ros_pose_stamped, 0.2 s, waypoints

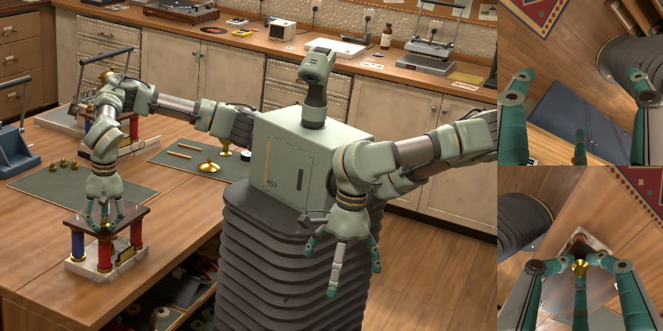R 488 -249 165, -1 0 -100, 45 -90 0, 20, tips 0 -18 146, 17 9 146, -14 10 146. L 326 364 302, 0 0 -100, 0 -100 0, 142, tips 0 82 147, 71 -41 147, -71 -41 147. Base. Camera 1268 1001 1019, -65 -64 -41, -73 68 9
right_pose: {position: {x: 0.4883, y: -0.2492, z: 0.1652}, orientation: {x: -0.973, y: -0.229, z: 0.003, w: 0.000}}
right_gripper: {position: 0.0204}
right_thumb: {thumb_x: 0.0000, thumb_y: -0.0182, thumb_z: 0.1462}
right_index: {index_x: 0.0170, index_y: 0.0088, index_z: 0.1459}
right_middle: {middle_x: -0.0145, middle_y: 0.0095, middle_z: 0.1461}
left_pose: {position: {x: 0.3264, y: 0.3639, z: 0.3018}, orientation: {x: 1.000, y: 0.000, z: -0.001, w: 0.001}}
left_gripper: {position: 0.1421}
left_thumb: {thumb_x: 0.0000, thumb_y: 0.0820, thumb_z: 0.1466}
left_index: {index_x: 0.0711, index_y: -0.0410, index_z: 0.1465}
left_middle: {middle_x: -0.0711, middle_y: -0.0410, middle_z: 0.1465}
base: {forward: 0.0000, left: 0.0000, turn_left: 0.000}

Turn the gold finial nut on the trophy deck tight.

right_pose: {position: {x: 0.4886, y: -0.2490, z: 0.1651}, orientation: {x: -0.990, y: 0.140, z: 0.000, w: 0.000}}
right_gripper: {position: 0.0055}
right_thumb: {thumb_x: 0.0000, thumb_y: -0.0125, thumb_z: 0.1432}
right_index: {index_x: 0.0090, index_y: 0.0049, index_z: 0.1420}
right_middle: {middle_x: -0.0073, middle_y: 0.0041, middle_z: 0.1421}
left_pose: {position: {x: 0.3265, y: 0.3640, z: 0.3018}, orientation: {x: 1.000, y: 0.000, z: -0.001, w: 0.001}}
